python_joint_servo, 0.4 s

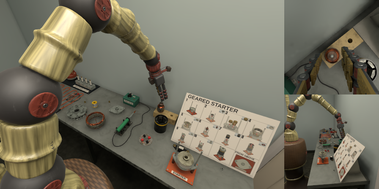R joints 0 19 22 88 -19 36 -131, 710 -49 189, 27 -19 -94, -57 -82 0, 43. Torso joints 201. Base. Camera 40 -297 710, 69 41 -60, 52 -85 2
arm.servo_j([-0.006, 0.332, 0.391, 1.536, -0.340, 0.624, -2.278])
arm.gripper.move(0.043)
torso.move(0.201)
base.move(0.000, 0.000, 0.000)

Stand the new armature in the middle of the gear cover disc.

arm.servo_j([-0.006, 0.341, 0.403, 1.539, -0.351, 0.602, -2.265])
